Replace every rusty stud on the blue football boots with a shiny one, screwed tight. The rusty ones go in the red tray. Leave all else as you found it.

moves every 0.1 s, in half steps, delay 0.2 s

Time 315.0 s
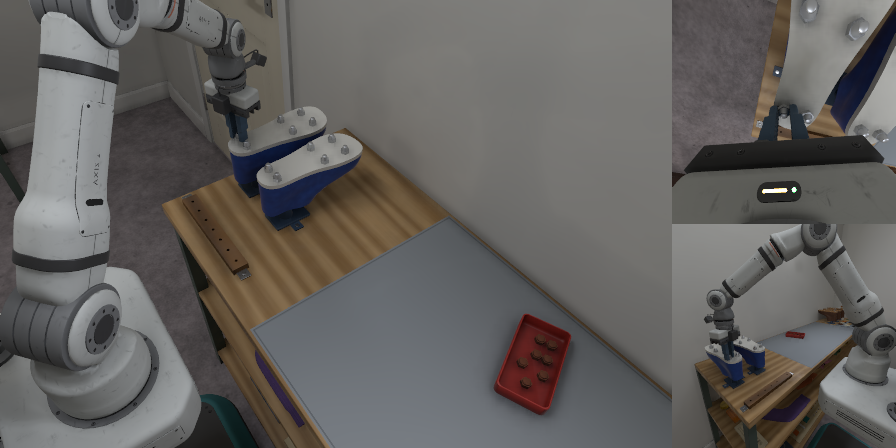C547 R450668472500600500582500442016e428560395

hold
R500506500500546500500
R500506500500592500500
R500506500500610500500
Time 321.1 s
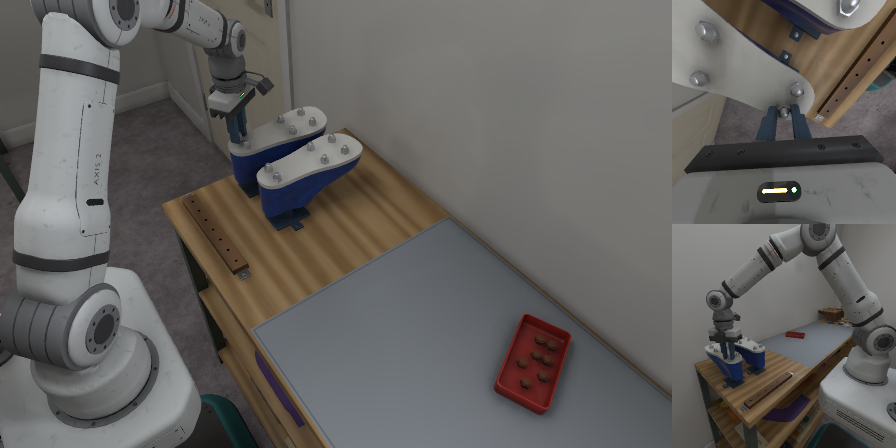C547 R450668472500600500464500407017e429560396

R500500500500560500500
R500500500500592500500
R500500500500606500500
R500500500500608500500
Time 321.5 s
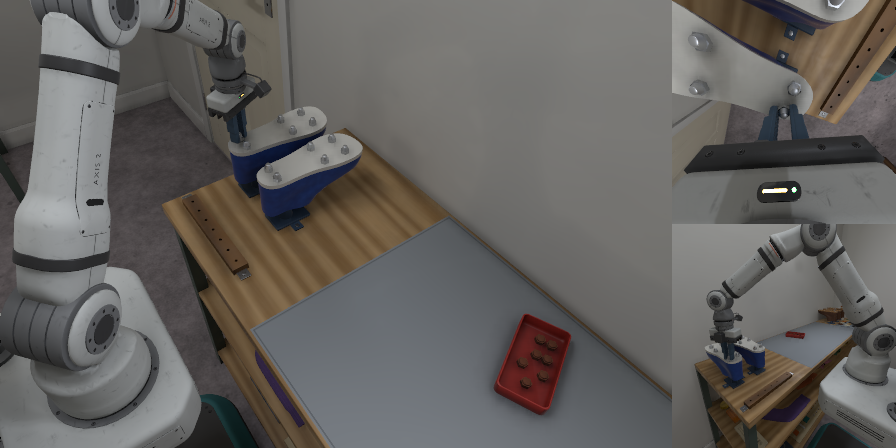C547 R450668472500600500446500416016e429560395

R500500500500610500500
R500500500500610500500
R500500500500610500500
R500500500500608500500
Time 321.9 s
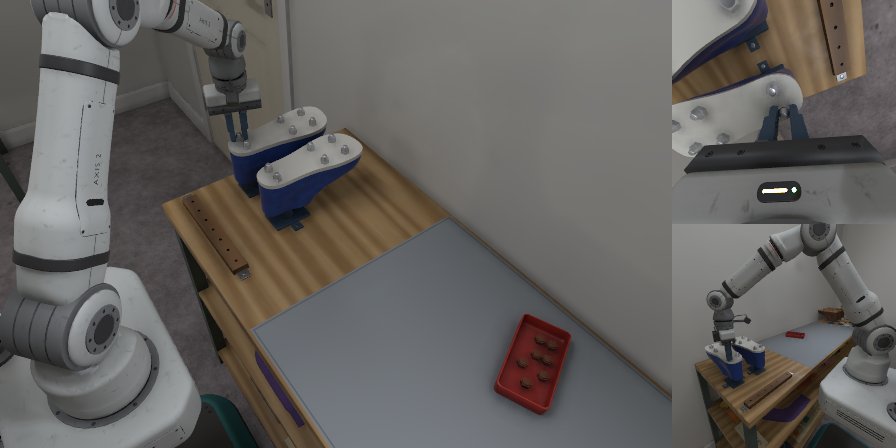C547 R450668472500600500402500481016e429560395

R500500500500608500500
R500500500500610500500
R498500500500610500500
R498500500500608500500
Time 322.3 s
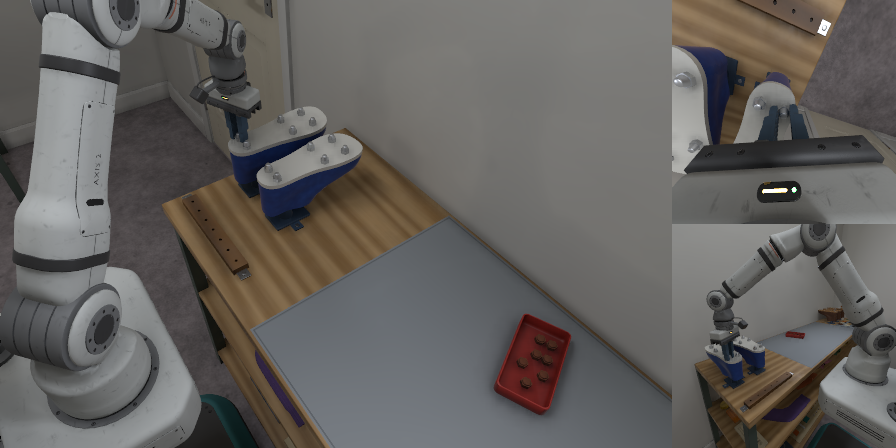C547 R450668472500600500419500558016e429560395

R498500500500608500500
R498500500500610500500
R498500500500610500500
R498500500500610500500
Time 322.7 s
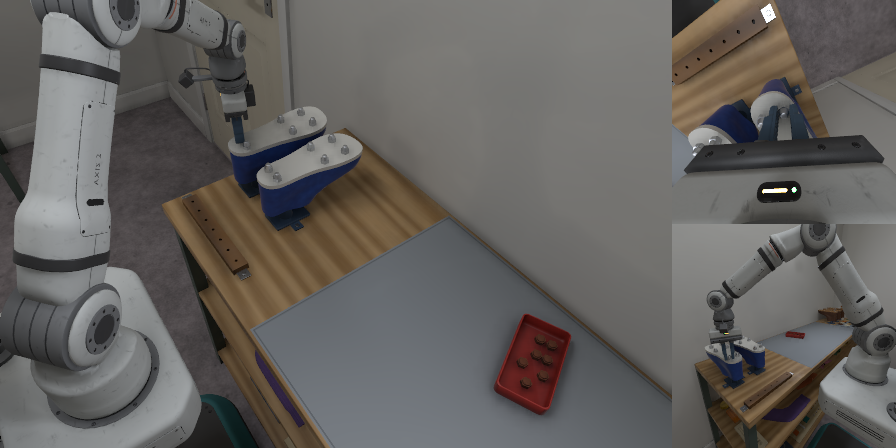C547 R450668472500600500487500599016e429560395

R498500502500608500500
R498500502500608500500
R498500502500610500500
R500500502500602500500
